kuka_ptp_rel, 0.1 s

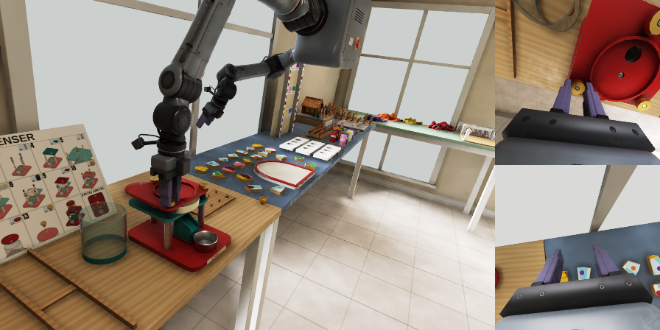R joints 53 -1 -86 74 -61 -67 -38, 486 95 198, 55 -3 -84, 1 -100 4, 57. L joints -22 102 -59 85 -9 16 -80, 118 712 170, -1 0 -100, 12 -99 0, 25. Torso joints 767. Base. Camera -370 1253 550, 43 -83 -35, -86 -50 12

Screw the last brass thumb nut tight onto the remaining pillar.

L: PTP_REL {A1 -2.01, A2 0.30, A3 1.29, A4 0.05, A5 0.76, A6 -0.05, A7 -11.20}
L: GRIP(11.9)
